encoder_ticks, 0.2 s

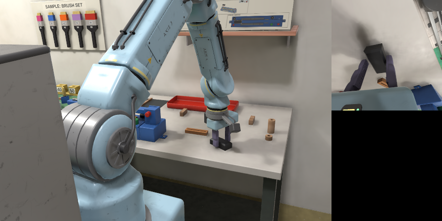R joints 7 46 -2 110 -5 27 -80, 541 -74 19, 0 -1 -100, -88 47 0, 44. Torso joints 528. Base. Camera -285 -308 454, 84 42 -35, 43 -90 -5
2132,2576,2028,3297,1997,2360,1143,44,528,0,0,2048

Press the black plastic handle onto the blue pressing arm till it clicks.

2129,2581,2025,3295,2003,2356,1139,44,528,0,0,2048
